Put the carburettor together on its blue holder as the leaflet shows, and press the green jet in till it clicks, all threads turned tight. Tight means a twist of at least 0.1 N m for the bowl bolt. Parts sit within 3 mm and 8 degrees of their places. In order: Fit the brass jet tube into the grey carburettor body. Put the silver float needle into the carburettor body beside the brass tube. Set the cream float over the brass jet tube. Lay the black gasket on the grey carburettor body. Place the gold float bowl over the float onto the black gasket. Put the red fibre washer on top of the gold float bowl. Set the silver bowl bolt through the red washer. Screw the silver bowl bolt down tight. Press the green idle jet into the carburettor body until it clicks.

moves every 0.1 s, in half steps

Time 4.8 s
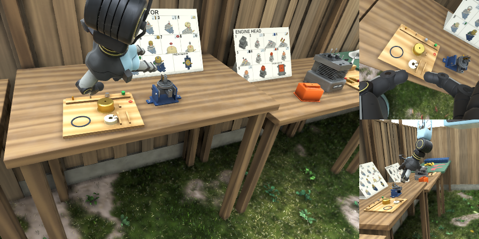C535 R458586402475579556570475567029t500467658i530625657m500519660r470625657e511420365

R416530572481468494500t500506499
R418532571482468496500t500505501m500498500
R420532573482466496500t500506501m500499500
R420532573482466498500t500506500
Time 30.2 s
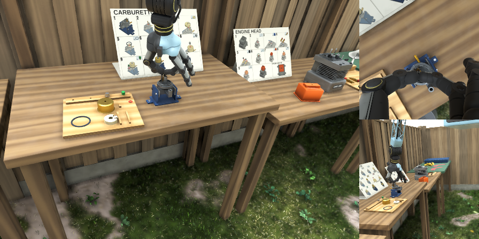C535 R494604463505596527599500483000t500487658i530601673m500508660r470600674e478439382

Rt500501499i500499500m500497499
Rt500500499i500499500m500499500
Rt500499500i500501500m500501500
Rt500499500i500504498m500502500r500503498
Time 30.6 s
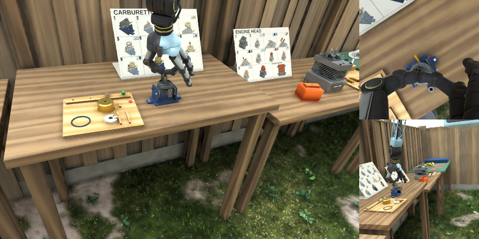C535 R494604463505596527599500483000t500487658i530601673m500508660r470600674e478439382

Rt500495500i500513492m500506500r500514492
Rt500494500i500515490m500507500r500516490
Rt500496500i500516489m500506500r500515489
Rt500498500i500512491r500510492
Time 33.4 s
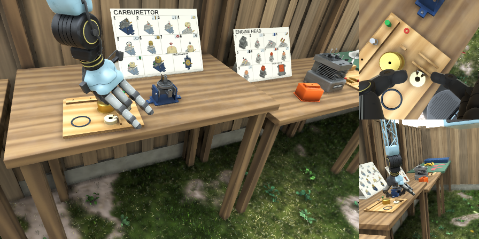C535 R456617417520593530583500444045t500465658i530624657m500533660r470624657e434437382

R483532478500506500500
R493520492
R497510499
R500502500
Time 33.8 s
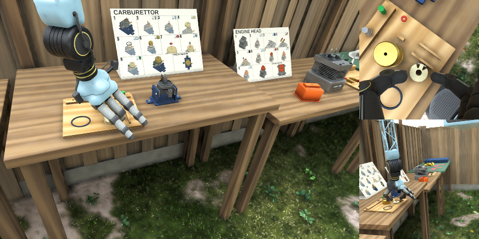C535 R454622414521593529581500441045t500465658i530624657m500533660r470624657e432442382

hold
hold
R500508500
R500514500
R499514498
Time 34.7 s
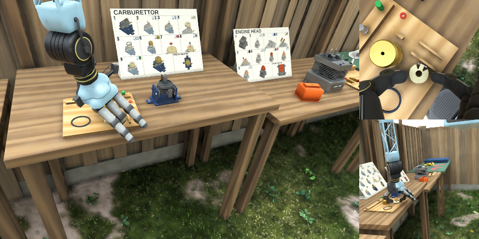C535 R454625414521593529581500442045t500465658i530624657m500533660r470624657e432444383

Rt500501500m500496500
Rt500503500m500495500
Rm500495500
Rt500506500m500495500
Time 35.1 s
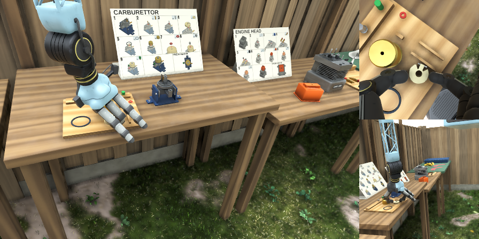C535 R454625414521593529581500442040t500466658i530624657m500530660r470624657e432445383

Rm500495500
Rt500505500m500495500
Rt500499500m500498499
Rt500501498i500497503m500495497r500497503
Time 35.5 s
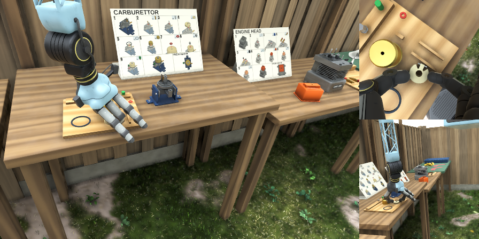C535 R454625414521593529581500442034t500470658i530624657m500527661r470624657e432445383

Rt500502498i500493506m500494497r500493506
Rt500504499i500493506m500494498r500493506
Rt500504499i500492506r500492506
Ri500492506r500492506
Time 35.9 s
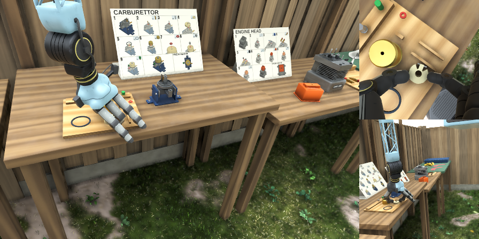C535 R454625414521593529581500442034t500469658i530617663m500526660r470617663e432445383

Ri500492506r500492506
Ri500492505r500492505
hold
R500494500r500495503
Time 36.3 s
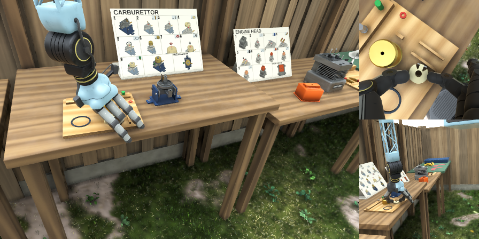C535 R454625414520593529581500442034t500469658i530607670m500526660r470607670e432445383

R500482500i500495503r500494503
R504464505500496500500
R511446511500490500500
R524438523500478500500i500497501r500498501
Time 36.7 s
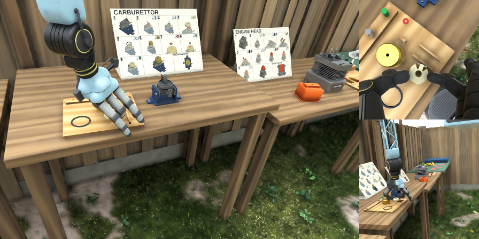C535 R455619415520593530583500444034t500469658i530602673m500526660r470601673e434438382

R540442538500466500500
R551454551500454500500
R559466561500446500500
R562476562500444500500
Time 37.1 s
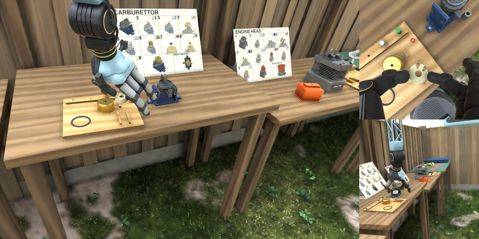C535 R464609425511593534596500471034t500469658i530600673m500526660r470601673e452429381

R559480561501446502500
R557480560501448502500
R556480558501450502500
R553482555501452502500
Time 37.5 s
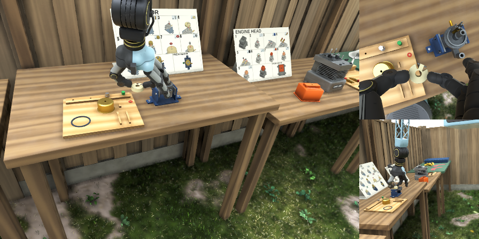C535 R475605437497593535600500508034t500469658i530600673m500526660r470600673e479428379

R549484552501452502500
R549482552501454502500
R550482554501454502500
R550482554501454502500
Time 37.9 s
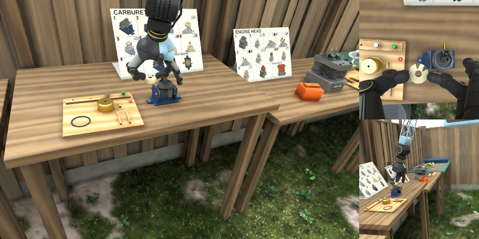C535 R483601446487593533593500536034t500469658i530600673m500526660r470600673e506433372

R552484558501452502500
R549486552501456502500
R542492544501462502500
R526502531501474502500
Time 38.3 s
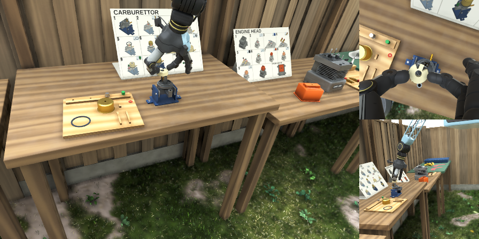C535 R493599457477594527577500564034t500469658i530600673m500526660r470600673e527446364

R513510518501486502500
R505510507
R503504501
R500500500502500499500
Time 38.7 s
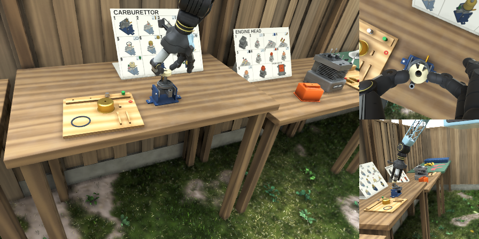C535 R496600460474593525570501571034t500469658i530600673m500526660r470600673e530452362

hold
hold
hold
R501502502499500503500
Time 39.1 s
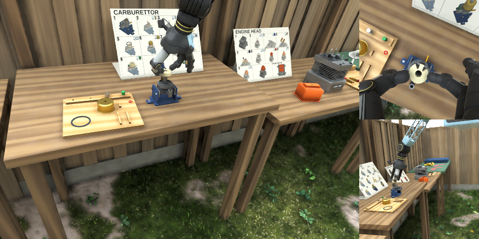C535 R496600460474593525570500571034t500469658i530600673m500526660r470600673e530452362

R501506502
R503510501
R500512500
R500516500
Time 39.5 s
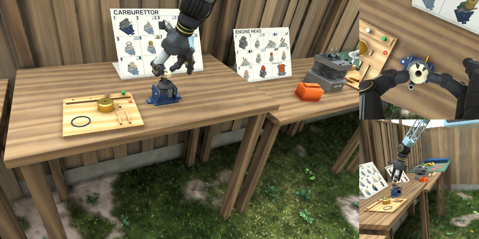C535 R496602460473593525570501571034t500469658i530600673m500526660r470600673e530455362

R500518500
R500520500
R500516500
R500512500
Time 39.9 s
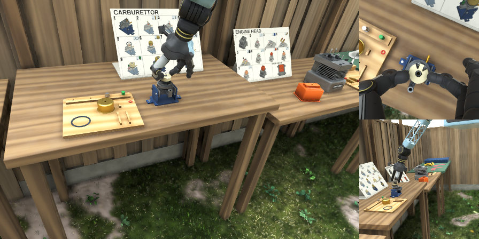C535 R496606460473593525570501571034t500469658i530600673m500526660r470600673e530458363

hold
hold
Rm500495498
Rt500502499m500498499
Rt500499500m500501500
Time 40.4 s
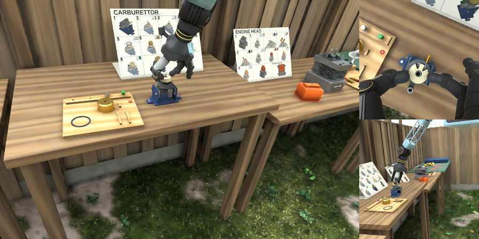C535 R496606461473593525570501571034t500469658i530600673m500526660r470600673e530459363

hold
hold
Rt500497500i500507496m500504500r500507496
Rt500496500i500514492m500506500r500515491
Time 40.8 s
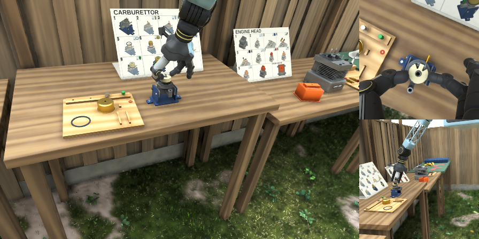C535 R496606461473593525570501571038t500467658i530604671m500529661r470604672e530459363

Rt500498500i500516490m500505500r500516490
Ri500514490r500514490
Ri500511492r500510492
Ri500507494r500507494
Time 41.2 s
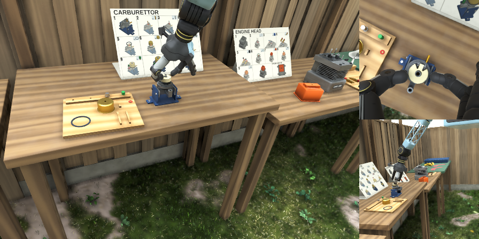C535 R496606461473593525570501571043t500466658i530621660m500532661r470621660e530459363

Ri500504496
Ri500502498
Rr500501499
Rr500501499
hold
R497492499t500497501m500503501
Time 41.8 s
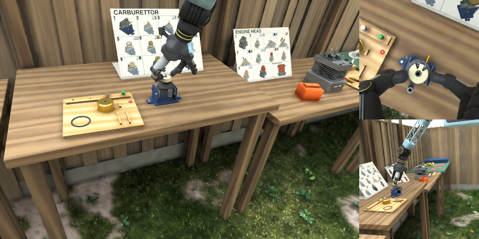C535 R496606461473593525570501571043t500466658i530624657m500532661r470624657e530459363

R497478499t500495504m500505504
R491464493498504501500t500495504
R481456484496512500500
R462464474493524498500
